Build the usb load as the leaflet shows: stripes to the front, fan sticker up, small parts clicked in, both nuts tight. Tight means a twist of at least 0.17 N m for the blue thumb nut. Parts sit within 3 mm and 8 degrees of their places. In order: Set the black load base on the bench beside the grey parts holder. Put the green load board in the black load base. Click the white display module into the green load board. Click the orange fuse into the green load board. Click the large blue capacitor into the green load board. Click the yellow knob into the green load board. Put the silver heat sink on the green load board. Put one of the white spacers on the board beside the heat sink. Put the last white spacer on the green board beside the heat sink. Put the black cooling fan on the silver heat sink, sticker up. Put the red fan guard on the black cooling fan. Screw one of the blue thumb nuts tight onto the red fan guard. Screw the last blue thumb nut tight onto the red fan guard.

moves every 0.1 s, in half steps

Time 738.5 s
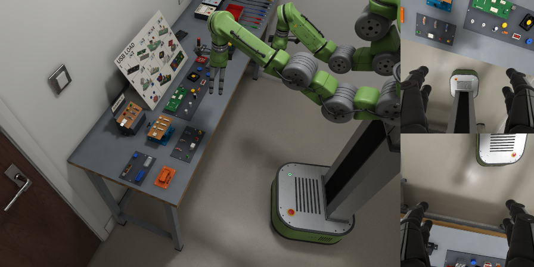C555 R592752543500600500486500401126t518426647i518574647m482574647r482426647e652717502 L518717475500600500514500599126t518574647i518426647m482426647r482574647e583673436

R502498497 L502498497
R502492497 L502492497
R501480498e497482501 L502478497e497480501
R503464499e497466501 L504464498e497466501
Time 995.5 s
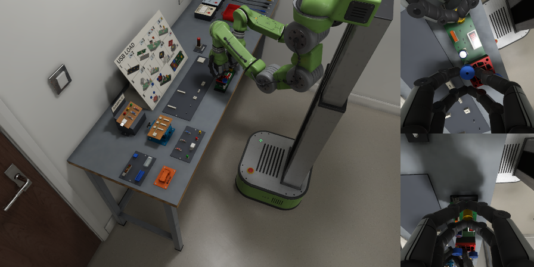C555 R541773557485594468592501460000t518493646i518506646m482506645r482493645e623729558 L521766533501600500563500422020t519518646i518482646m482496646r482506646e573725481

L498502499
hold
hold
Rr500503500 L496502502500526500500t500492497i500511496m500512494r500489494
L493502508500558500500t500497499i500504499m500504498r500496498
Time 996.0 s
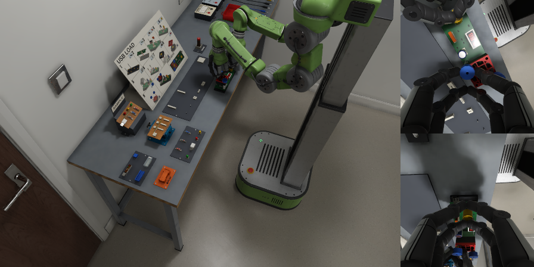C555 R541773557485594468592501460000t518493646i518506646m482506645r482493645e623729558 L521766533501600500553500415020t519518646i518482646m482496646r482507646e573725481

L493502512500590500500t500499500i500501500m500501500r500499500
L494502518500610500500t500499500i500501500r500499500
L498502520500622500500m500501500
L501500519500626500500
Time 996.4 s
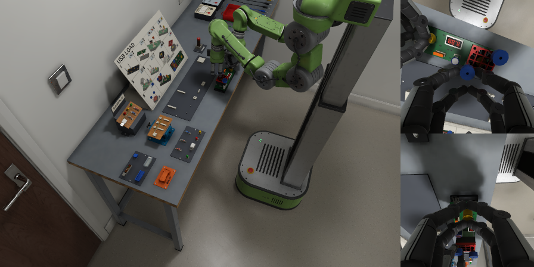C555 R541773557485594468592501460000t518493646i518506646m482506645r482493645e623729558 L520767537501600499479499402021t519518646i518481646m482494647r482508646e572722483

Rm500495500e503504499 L505498519500626500500e501474505
Re503506499 L509498517500624500500e505474503
L512500514502624501500
L515500511503626499500i500503499
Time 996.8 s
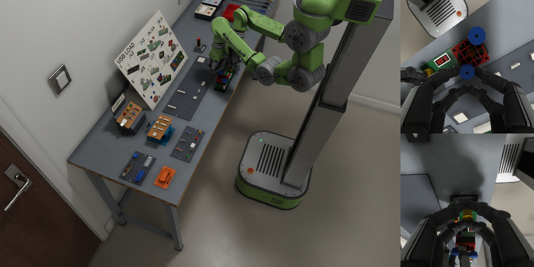C555 R541773557485594468592501460000t518493646i518506646m482505645r482493645e623729558 L522766540500600499411499454022t519518646i518480646m482494647r482508646e572717484

L518500506500626500500
Rm500496499 L517500503500624500500t499498499i500504499
L517500498500624500500t499497499
L517500494500624500500
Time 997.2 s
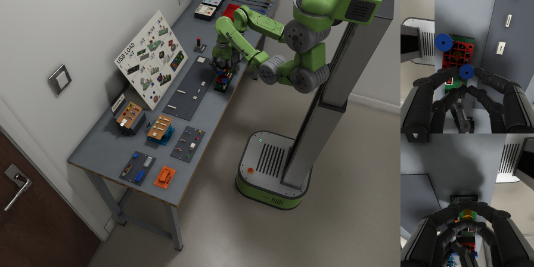C555 R541773557485594468592501460000t518493646i518506646m482506645r482493645e623729558 L526766541499600499404500528022t518518646i518480646m482494647r482508646e575714483

L515500490500626500500i500505498
L513500486500626500500i500505498
L509500484500626500500i500506498
L506500482500620500500e512498484
